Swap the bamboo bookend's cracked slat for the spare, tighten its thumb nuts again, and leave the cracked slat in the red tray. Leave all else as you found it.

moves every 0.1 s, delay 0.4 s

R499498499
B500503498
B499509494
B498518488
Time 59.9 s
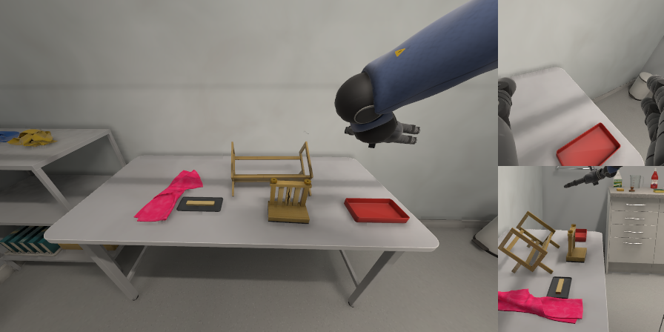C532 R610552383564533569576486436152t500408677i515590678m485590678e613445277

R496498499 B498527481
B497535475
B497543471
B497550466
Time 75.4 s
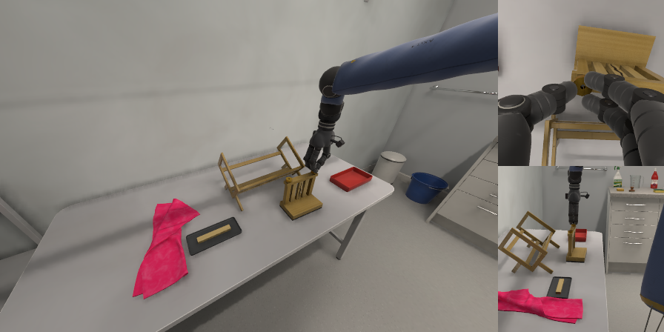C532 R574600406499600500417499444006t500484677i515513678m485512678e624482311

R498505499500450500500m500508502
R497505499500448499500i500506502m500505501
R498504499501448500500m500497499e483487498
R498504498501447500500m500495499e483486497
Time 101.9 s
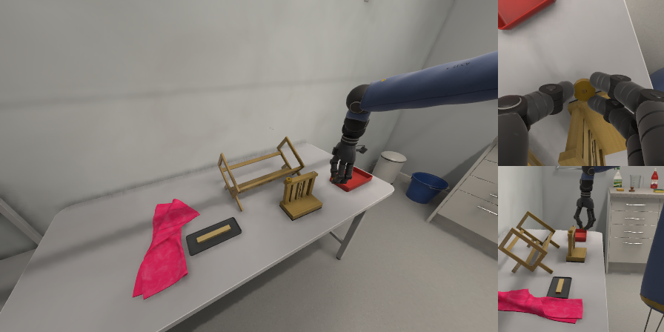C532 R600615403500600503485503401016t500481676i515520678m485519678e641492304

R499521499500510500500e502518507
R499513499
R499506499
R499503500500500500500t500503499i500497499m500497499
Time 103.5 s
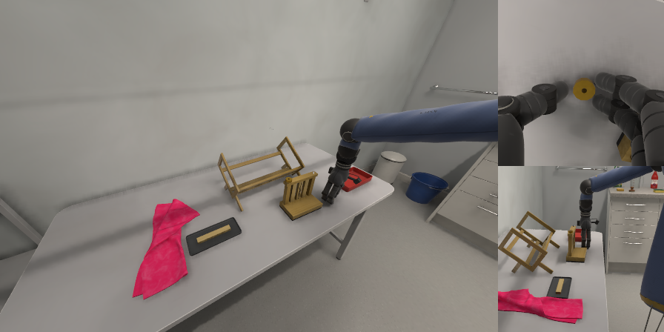C532 R602643402500600500421500438031t500472676i515526678m485526678e646514311

Rt500508498i500494499m500494499
Rt500507498i500494499m500495499
R499493499501501500500t500497502i500502501m500502501
R498476499502504500500t500495502i500504501
R497457498505508500500t500502502i500497501m500497501
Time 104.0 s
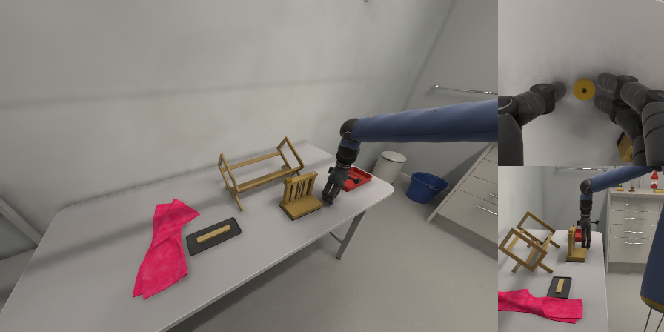C532 R602643402500600500421500438031t500472676i515527678m485526678e646514311

R495446497509515500500t500508500i500493500m500493500e513478475
R492442496512521501500t500512496i500490497m500491497e516479471
R487441495514525502500t500504500i500496500m500497500e516482471
R481444494514528504500t500503501i500497501m500497501e513485475
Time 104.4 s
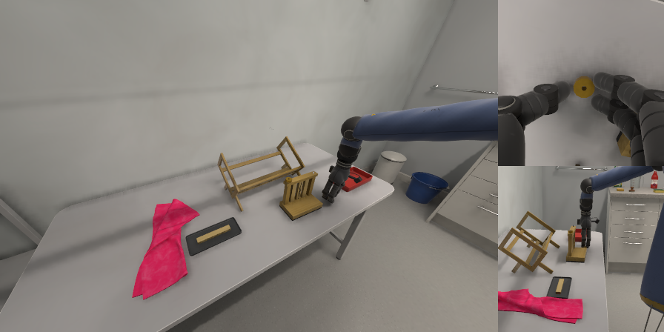C532 R602639402500600501420501440028t500474676i515525678m485525678e647512309

R475447493512530506500e508486481
R469450492510531508500t500501500i500499500m500499500e501486488
R462455491506531510500t500515494i500488496m500489496e493485497
R456460491502532511500t500500501i500499500m500498500e482478505
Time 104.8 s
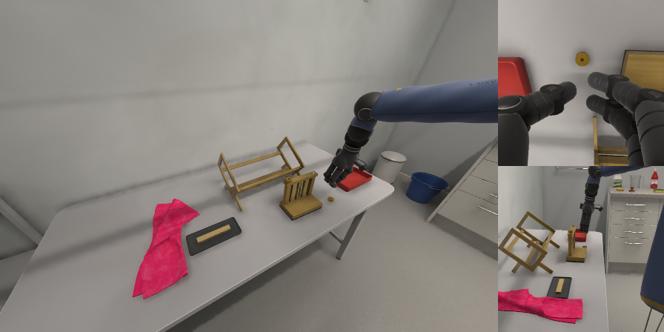C532 R599614401502598519406508468011t500484675i515517677m485517676e654502297

R451467490498532511500t500497502i500501501e469468511
R448475489494531510500e463472518
R444484489490531510500e455473523
R444495489487530509500t500499500e450476526
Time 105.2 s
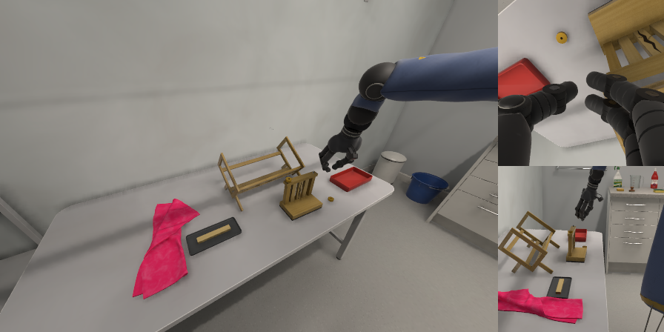C532 R586593399503594533401498515004t500487675i515514677m485514677e654494291

R445508489485528507500e449484529
R452520490486524505500e459502533
R466529494488519503500e475517533
R482530497491514502500e488522527
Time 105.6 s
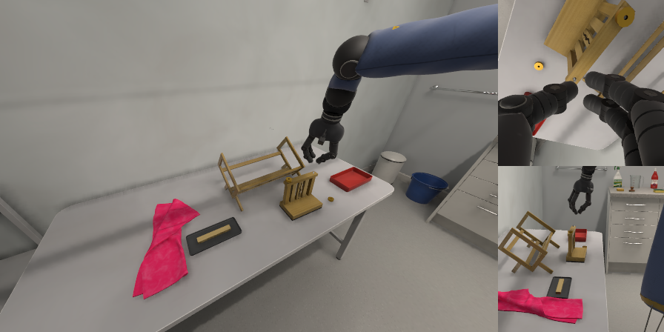C532 R564582394503597524421487560007t500485677i515514678m485514678e637481298

R492518498e496515514
R497505498499502501500
hold
hold
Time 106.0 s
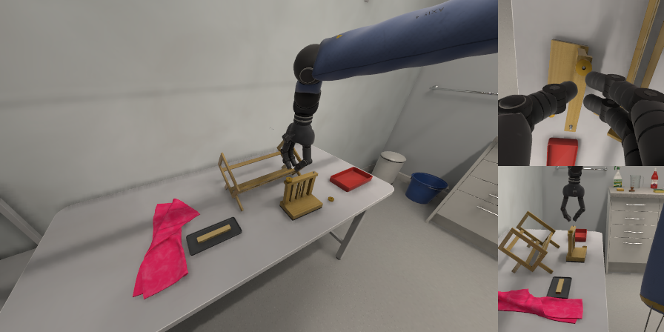C532 R545590390501600504449497586007t500484677i515514678m485514678e620479311

hold
hold
hold
R499512499
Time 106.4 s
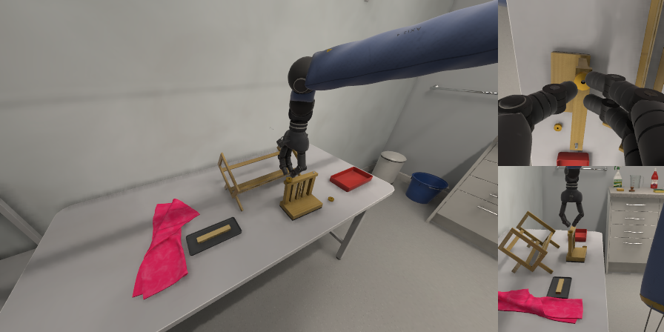C532 R542594389500600500455500589007t500484677i515514678m485514678e619482315

R500524499500497500500
R501518500500479500500e499506505
R500505500501461499500e494492498
R500503499500453499500m500505503e492490497
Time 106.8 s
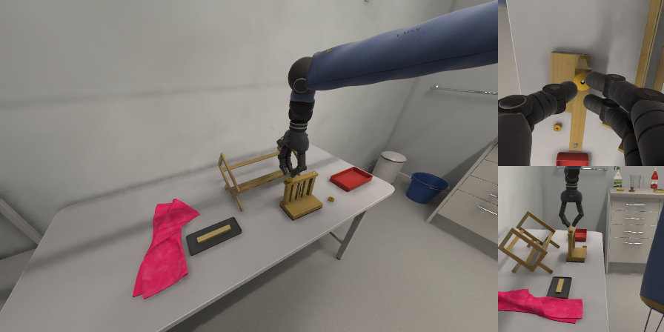C532 R542595389500600500455500589007t500484677i515514678m485514678e619482315

R500503500499452500500m500507504
R499502500500451500500m500509505e492489497
R499502500500451500500i500499499m500510505
R498503500500451500500m500512505e489489498
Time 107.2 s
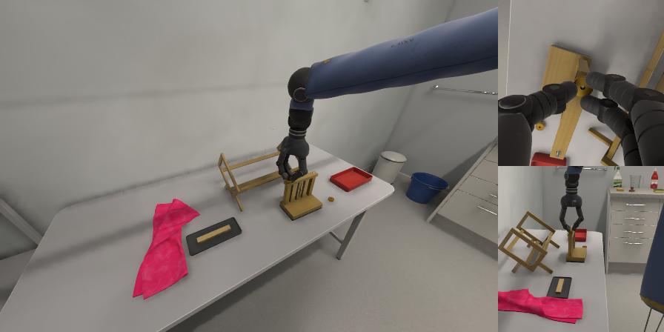C532 R543601390500600501430500572005t500484677i515515678m485509675e618483316

R498503500500451499500i500498499m500513506
R498503500500451499500m500514506e486488498
R498503500500451499500m500516507
R498503500500449500500m500517507e485488497
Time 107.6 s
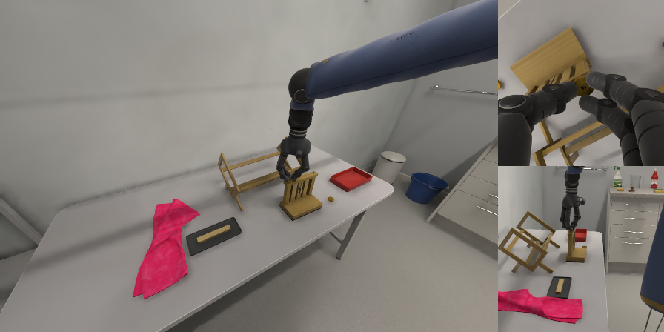C532 R543601390500600500400500507005t500484677i515516679m485508675e614478314

R498503500499449500500i500497499m500518507
R497503499500450499500m500519507
R497503499500449499500m500520508e482487497
R497503498500448499500i500496499m500521508
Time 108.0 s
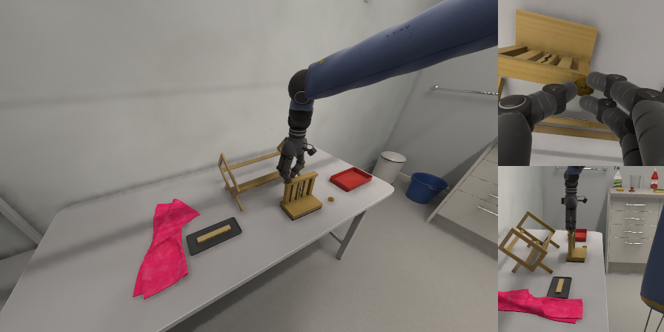C532 R543601391500600501422501437005t500484677i515516678m485509675e609471312

R497503498500449499500m500522508
R497504497500449499500i500495498m500522507e480488497
R498504497500449499500i500494498m500523507e478487496
R498504497501449499500m500524507e479488496
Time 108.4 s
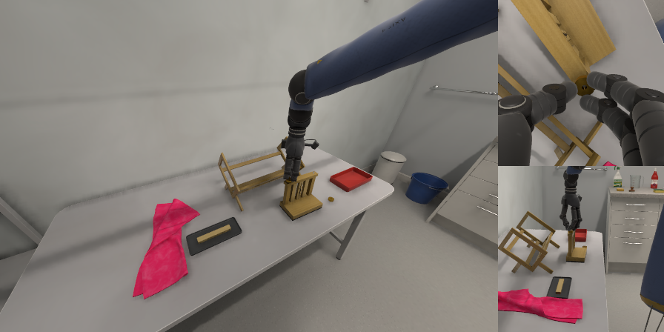C532 R543600392500600500488500401006t500484677i515516679m485510676e602464309

R498504497501449500500e479489496
R499505497500449500500i500493498m500524508
R499505496500448499500i500493497m500524507
R500505496501450499500i500493497
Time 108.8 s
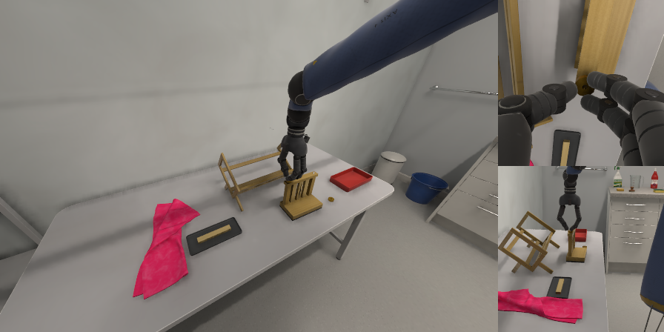C532 R542600391500600500561500420007t500484677i515516679m485511677e593458307

R500505497501452500500i500493497m500525507
R500503497500459500500e490497499
R500499497500477500500e501501500
R501496498500499500500i500497499e519507503
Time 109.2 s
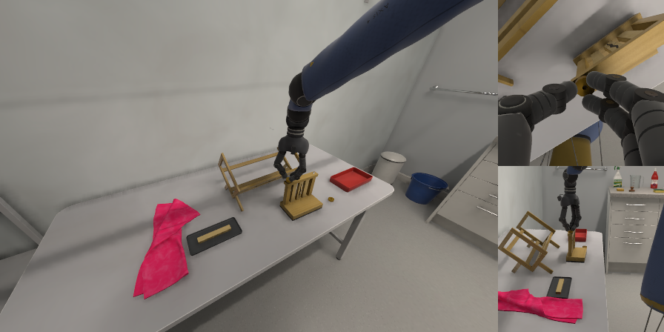C532 R542600391500600500599500486007t500484677i515516679m485513677e584452304

R501497500500523501500i500503501m500515504e546523513
R499497500500541501500i500505502m500487497e548528516
R499498500500548500500m500480495
R497498500500550499500m500483495
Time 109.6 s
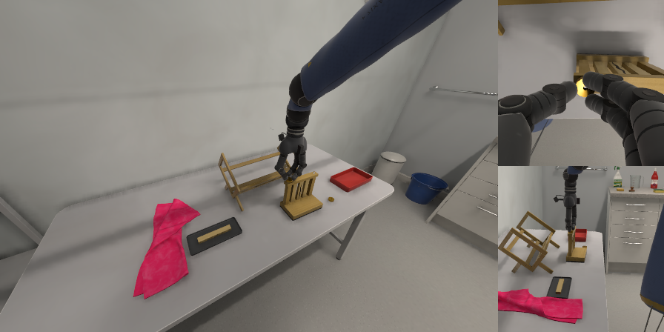C532 R542599390501600500591499541008t500484677i515510676m485520680e579449301

R497498500500550499500m500491497
R499499501500550500500
R500499501500550500500e515517509
R500500500500550500500
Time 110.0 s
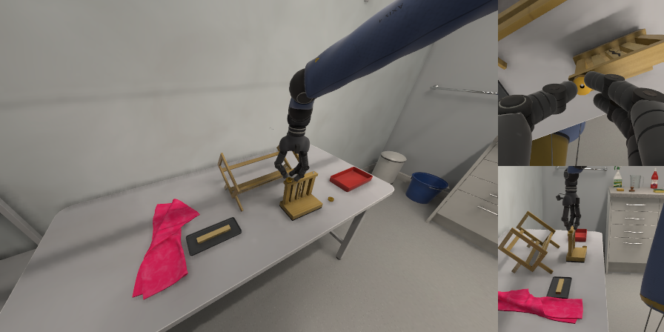C532 R542599390499600500599501490012t500484677i515514678m485523681e595458305

R500499500500550500500e513516508
R501499500499551500500
R500499499499550500500
R500500499500549500500e512517508
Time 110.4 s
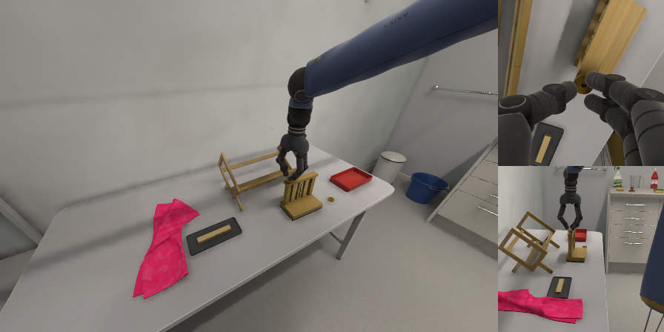C532 R542599391500600500564500423008t500484677i515514678m485515679e603465309

R500499499500548499500
R499499498499548500500e509515507
R499499498500548500500
R500499498500548500500
